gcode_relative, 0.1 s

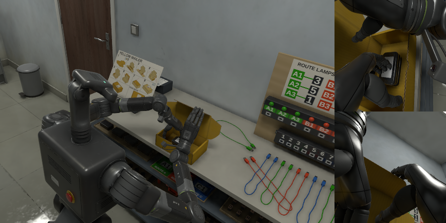R 614 -71 1055, 98 18 9, -9 -1 100, 96, tips 15 -12 123, 22 110 123, 4 108 125, -13 109 121, -28 104 102. L 542 10 919, -7 10 -99, -61 78 12, 71, tips 15 -4 124, 21 -90 125, 4 -91 126, -13 -90 122, -28 -92 108. Base. Camera -350 -652 1805, 66 52 -54, 66 -75 7

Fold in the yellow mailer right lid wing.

T1 G91 G1 X-3.9 Y-0.4 Z-8.5 A-0.5 B1.9 C-0.2 S96.0
T1 M100 (index) -0.3 -1.4 -0.2
T1 M100 (ring) 1.1 -1.3 0.7
T2 G91 G1 X0.3 Y0.0 Z-0.2 A0.0 B0.0 C0.0 S72.1
T2 M100 (middle) 0.6 1.7 -0.6
